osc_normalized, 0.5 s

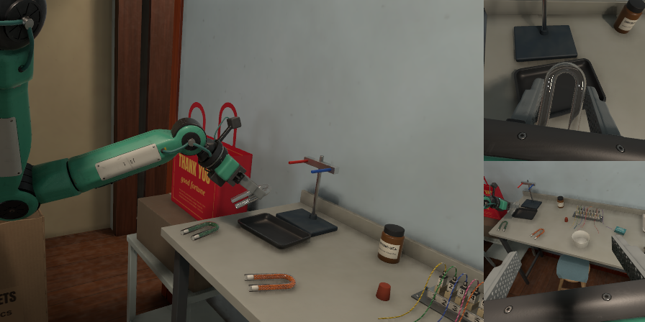R 465 -75 1402, 30 86 -41, 95 -27 13, 110. L 377 674 1011, 67 44 -60, 55 -83 0, 49. Camera 573 -222 1322, -24 93 -26, 96 28 9

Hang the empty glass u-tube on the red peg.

[0.000, 0.001, 0.000, 0.000, 0.000, 0.000, -1.00, 0.064, 0.217, 0.141, 0.297, -0.461, 0.044, 0.19]
